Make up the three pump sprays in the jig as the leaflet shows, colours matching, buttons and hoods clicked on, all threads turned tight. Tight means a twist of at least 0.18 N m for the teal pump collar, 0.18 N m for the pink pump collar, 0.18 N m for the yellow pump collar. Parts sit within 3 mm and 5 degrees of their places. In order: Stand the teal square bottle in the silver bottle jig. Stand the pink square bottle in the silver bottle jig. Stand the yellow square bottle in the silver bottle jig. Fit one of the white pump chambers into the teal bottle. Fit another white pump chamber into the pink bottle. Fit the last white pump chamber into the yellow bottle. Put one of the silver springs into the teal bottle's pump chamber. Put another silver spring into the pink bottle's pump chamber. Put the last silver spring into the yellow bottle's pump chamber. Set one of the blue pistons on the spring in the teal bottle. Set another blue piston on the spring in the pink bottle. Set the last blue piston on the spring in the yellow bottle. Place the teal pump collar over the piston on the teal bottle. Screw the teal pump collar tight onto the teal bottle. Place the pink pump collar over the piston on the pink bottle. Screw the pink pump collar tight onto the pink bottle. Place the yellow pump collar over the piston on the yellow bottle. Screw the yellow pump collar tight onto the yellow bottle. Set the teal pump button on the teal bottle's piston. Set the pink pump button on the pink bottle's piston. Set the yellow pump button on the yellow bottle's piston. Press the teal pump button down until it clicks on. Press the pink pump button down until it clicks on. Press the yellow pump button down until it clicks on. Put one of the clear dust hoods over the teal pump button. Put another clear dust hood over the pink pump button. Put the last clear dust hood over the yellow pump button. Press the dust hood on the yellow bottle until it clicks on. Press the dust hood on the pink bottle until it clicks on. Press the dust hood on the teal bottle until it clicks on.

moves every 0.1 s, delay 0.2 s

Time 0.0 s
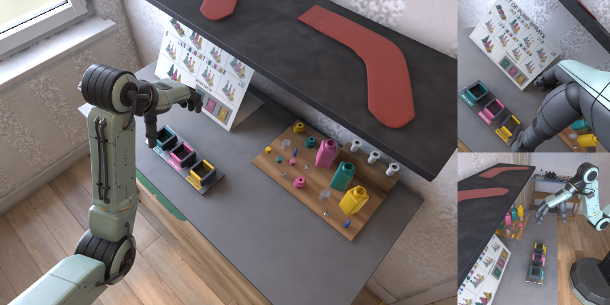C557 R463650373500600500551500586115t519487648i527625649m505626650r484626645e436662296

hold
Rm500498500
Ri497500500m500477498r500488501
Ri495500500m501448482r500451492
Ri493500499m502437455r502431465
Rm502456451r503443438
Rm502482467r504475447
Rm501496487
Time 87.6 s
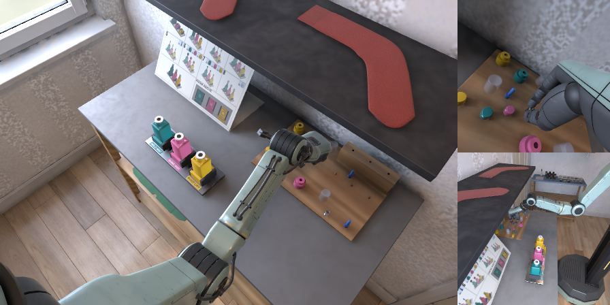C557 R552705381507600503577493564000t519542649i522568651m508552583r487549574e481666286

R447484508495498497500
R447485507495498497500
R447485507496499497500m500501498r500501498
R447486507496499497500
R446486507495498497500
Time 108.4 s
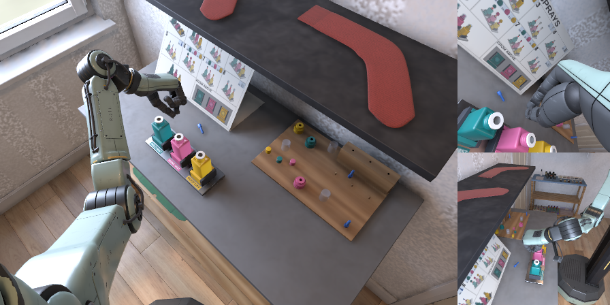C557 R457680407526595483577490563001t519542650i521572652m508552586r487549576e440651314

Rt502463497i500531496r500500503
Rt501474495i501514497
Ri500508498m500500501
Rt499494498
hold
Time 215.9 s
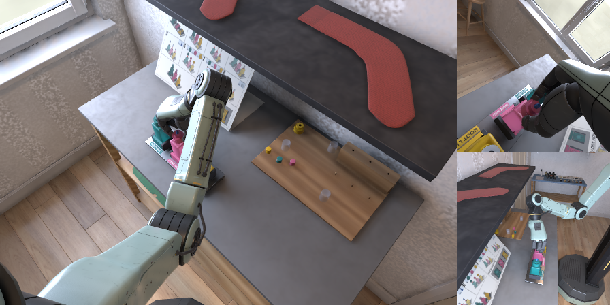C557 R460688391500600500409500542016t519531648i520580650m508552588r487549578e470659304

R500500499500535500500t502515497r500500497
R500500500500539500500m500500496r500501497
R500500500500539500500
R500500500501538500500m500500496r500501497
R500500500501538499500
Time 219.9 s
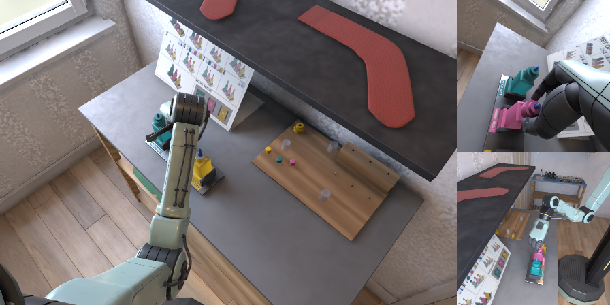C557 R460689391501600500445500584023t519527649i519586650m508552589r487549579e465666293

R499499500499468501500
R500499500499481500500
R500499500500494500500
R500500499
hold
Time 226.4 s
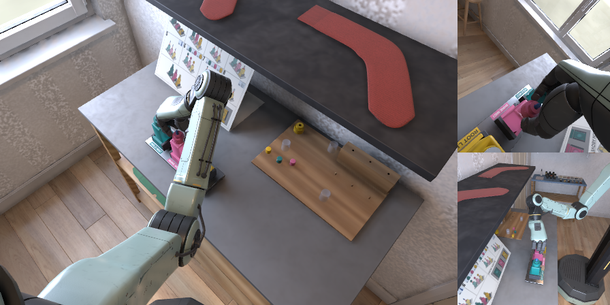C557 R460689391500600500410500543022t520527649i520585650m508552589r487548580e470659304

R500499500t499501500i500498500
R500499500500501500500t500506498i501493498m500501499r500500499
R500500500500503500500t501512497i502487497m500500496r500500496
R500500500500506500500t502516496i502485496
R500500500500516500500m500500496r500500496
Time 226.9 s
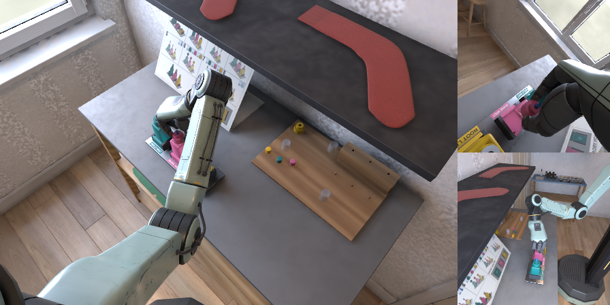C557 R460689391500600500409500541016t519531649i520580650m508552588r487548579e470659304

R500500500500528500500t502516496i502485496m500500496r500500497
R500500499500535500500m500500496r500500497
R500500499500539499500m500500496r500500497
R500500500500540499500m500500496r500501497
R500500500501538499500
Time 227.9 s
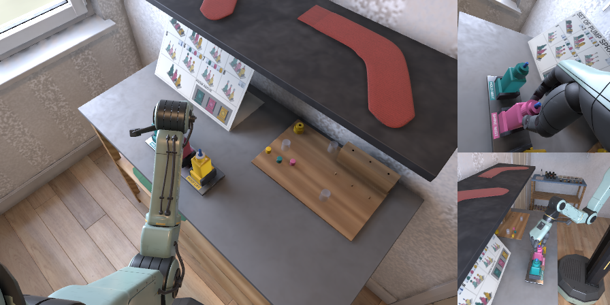C557 R460689391499600500504500600015t519532648i520579650m509553577r487550569e458670284

R500500499499537499500
R499500499499538499500
R499500499499540499500
R499500500499541499500
R499500500499539499500
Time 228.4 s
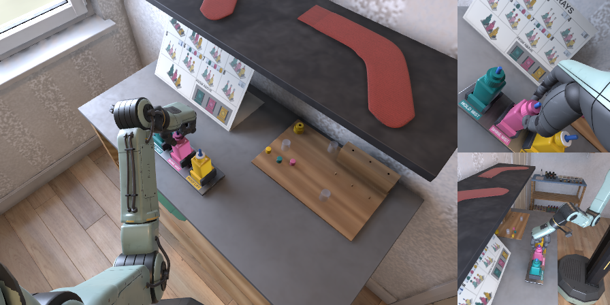C557 R460689391499600500569500572016t519532648i520579650m509554576r487552568e450668290

R499500500499536500500
R500500499499526500500
R500499499499512500500
R499499499499503500500
hold
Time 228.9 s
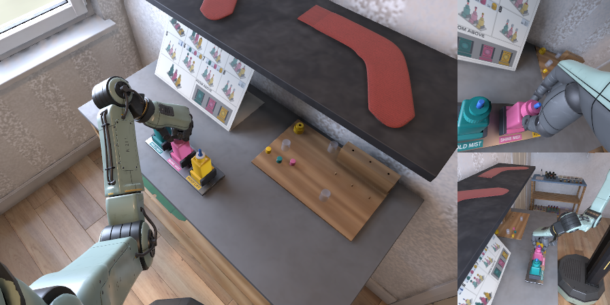C557 R461690391500600501598500519016t519532648i520579650m509554576r487552568e446662301

hold
hold
R500500500500498500500t502508498i501492498
R500500500500494500500t500499500i500499500
R500500500500486500500i500501500
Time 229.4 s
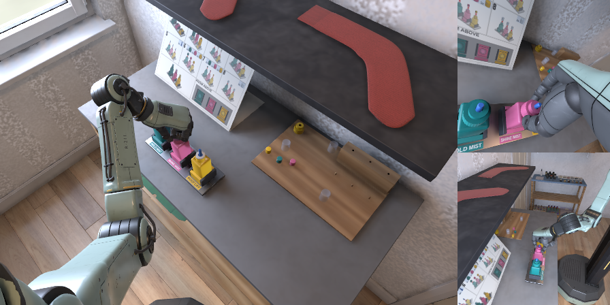C557 R460689391500600500598500520016t519532648i520579650m509554576r487552568e446661301

R500500500500477501500
R500500499500467501500t499500500i500501500
R500500500500461500500t500499500
R501500500500460500500t500496500i500504500
R501500500500460500500
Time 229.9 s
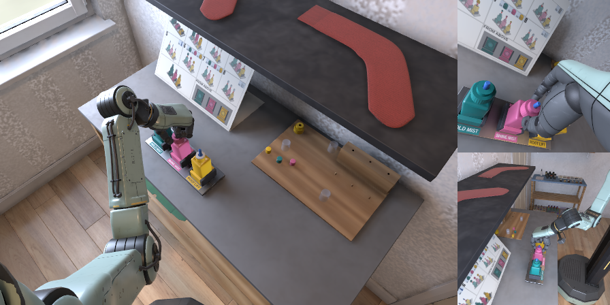C557 R460689391500600499577500564019t519530649i520582650m509554576r487552568e450667291

R500500500501461500500t500498500m500499502r500499502
R500500500501463501500m500499506r500498506
R500500500500464501500m500500507r500497508
R500499500500466501500m499500507r500498507
R500499501501475501500m499500506r500499505
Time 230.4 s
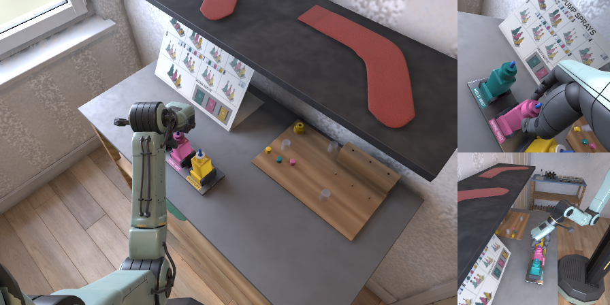C557 R460689391501600499514501599024t519526649i520586650m509553582r487549574e457670284

R501500501501488501500m500500503r500500503
Rm500500503r500500502
R500500499
Rm500500502
Rm500500502
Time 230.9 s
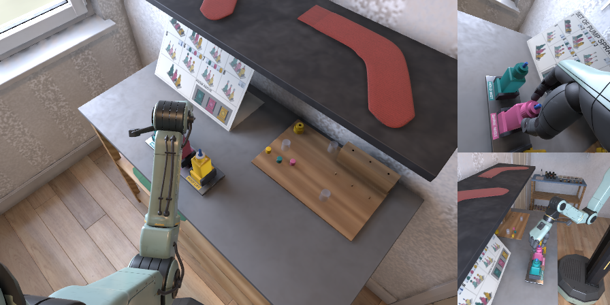C557 R460689392500600500491500600024t519526649i520586650m508553588r487548579e459670285

Rt500502500i500497499
Rt500505500i500493500
Ri500495500
Rt500504500i500495500
Rt501504499i501494498
Rt502516496i503482495m500500497r500501498
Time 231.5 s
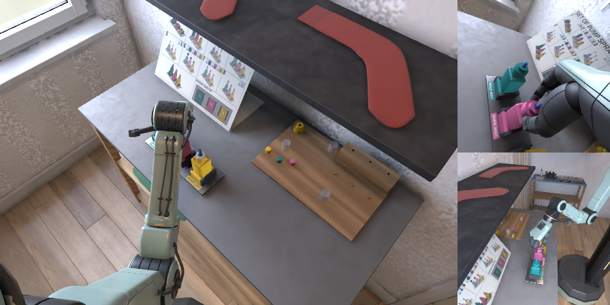C557 R460689391500600500491500600018t519530649i520581650m508553590r487548579e459670285

Rt503528491i505472490m500499496r500500496
Rt503532489i505469488
R500500499499502500500m500500496r500500497
R500500499499511500500m500500496r500500497
R500500500500521500500m500500496r500500497
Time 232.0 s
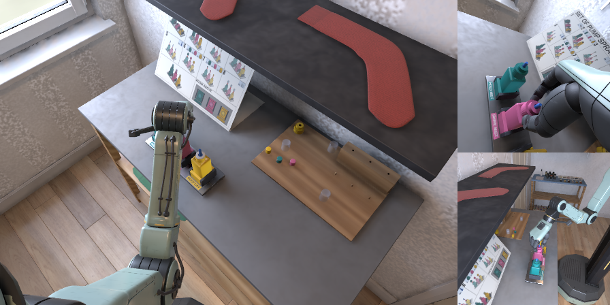C557 R460689391500600500493500600014t520532648i520578649m508552585r487548575e459670285

R500500500500527500500m500500496r500501497
R500500499500528499500m500500496r500501497
R500500499500525499500
R500500500500521500500m500501497r500501497
R500500500500519500500
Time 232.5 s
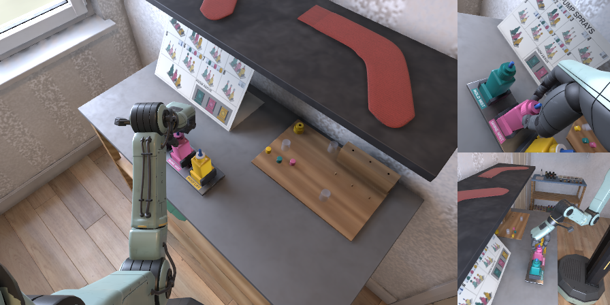C557 R460689391500600500538500593014t519532648i520579650m508552579r487549570e455670284

R500500499499519499500
R500499499499520499500m500501499r499502499
R501500499500520500500
R501500499500520500500
R501500499499519500500t510531490i505470489
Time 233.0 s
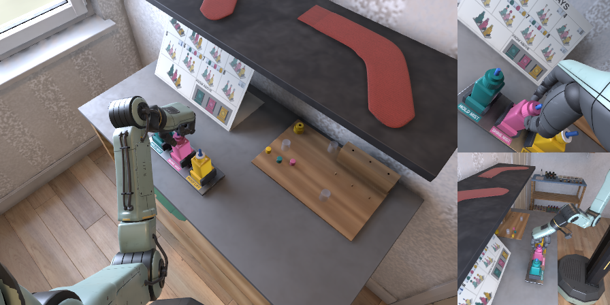C557 R460689391500600501569500573015t514532648i520578649m508554576r486552568e451669288

R500500499499514500500
R500500499499510500500t514531490
R500500499499508500500
R500500498499507500500
R500500498500507500500t515532490i505472490
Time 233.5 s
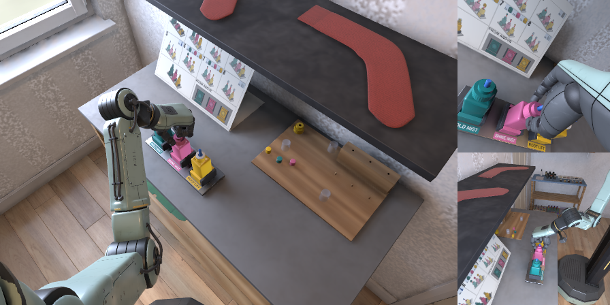C557 R460689391500600500583500555015t512532647i521577649m508554576r486552568e449667292

R500500499500506500500
R500500499500500500500t516532489
hold
hold
Rt517532489
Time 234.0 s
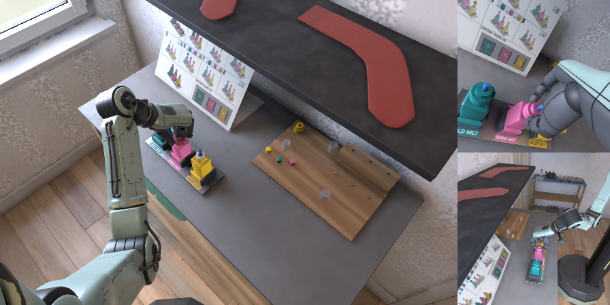C557 R460689391500600501586499551014t513532648i523577650m508554576r486552568e448666293

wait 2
Rt515531490
Rt507515496i500487496
Rt499500500i500500501
Ri500501500
R500500500t501500500
R500499500t501500500i500500499
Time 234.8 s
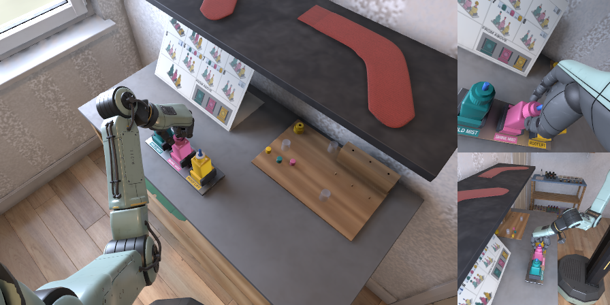C557 R460689391500600501586499551017t514530648i523579650m508554576r486552568e448666293

R500496500t501499500i500501500
R502485498t501494500i499505500m500500501r500499501
R505476496500499500500t504491500i498510500m500499506r500498505
R511477495499496498500t504494500i498508500m500500507r501497508
R517484495498492496500t503498500i498503500m500500507r501497508
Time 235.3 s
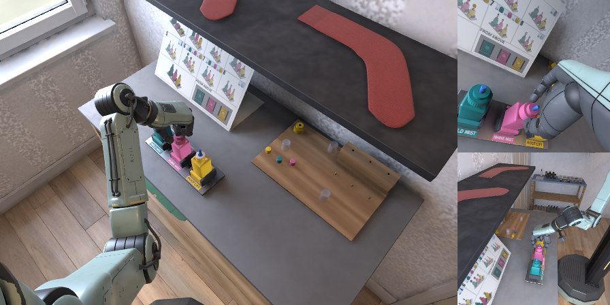C557 R461683390500600501586499551026t516525648i522585650m508554578r486551569e448665295

R525493499498488495500m500500506r500499506
R531501504497485494500t501501501m500499505r500500504
R536506509497484493500m500499504
R539509512497484492500
R540511514497484492500
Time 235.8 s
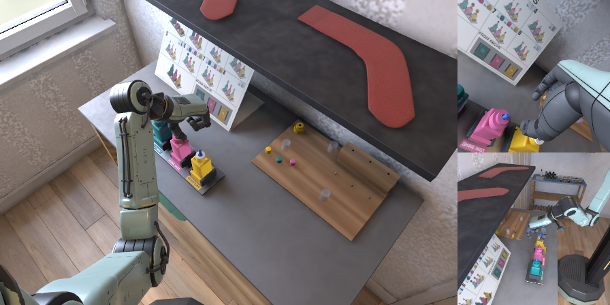C557 R474680390509600497574495567029t519523649i520588650m508553588r486549579e452666294

R541513515497484493500
R542513515498484493500
R542513515498484492500
R542514515498483492500
R542514515498483493500
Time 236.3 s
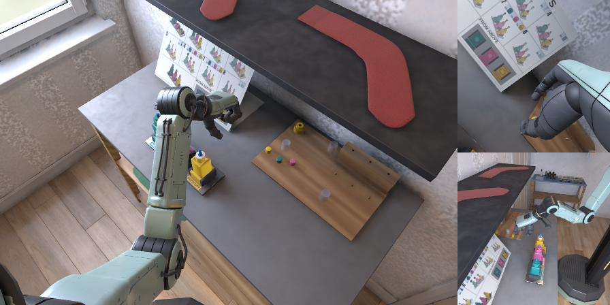C557 R500687399526597496546492588028t519523649i520588650m508552589r487549579e462666294

R542514515498484493500
R542514516498484493500
R542515515498483493500
R542514515498483492500
R542514515498484492500
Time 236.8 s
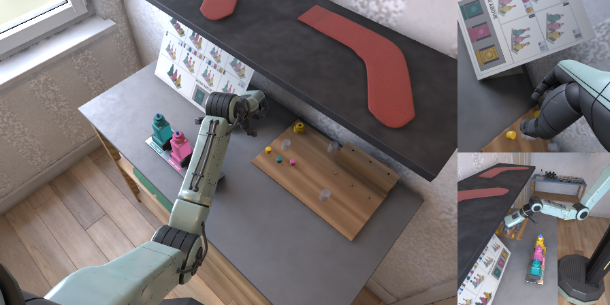C557 R521694407538593500518493598028t519523649i520588650m508552589r487549579e471663297

R541514515498484493500
R541515514498483493500
R540515514498484493500
R535513512499490496500
R528511510500495498500
